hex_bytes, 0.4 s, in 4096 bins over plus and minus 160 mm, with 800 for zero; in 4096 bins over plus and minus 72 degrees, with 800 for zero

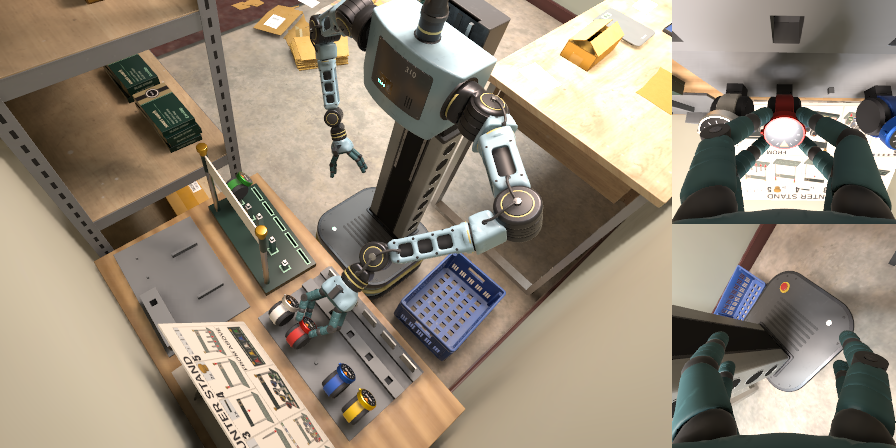R 170 1318 1067, 34 79 -51, -89 45 11, 112, tips 19 -66 131, 19 66 131, -19 66 131, -19 -66 131. L 28 957 319, -63 58 -52, 64 0 -77, 23, tips 19 20 130, 19 -19 130, -19 -23 131, -19 24 131. Base. Camera 1880, 8 85 52, 100 -9 0

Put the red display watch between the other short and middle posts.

80080080080080080000080080080080080080080080080080080080077180279C800800800F5D7F677A7C68008CF7908008D7780800721781800800800
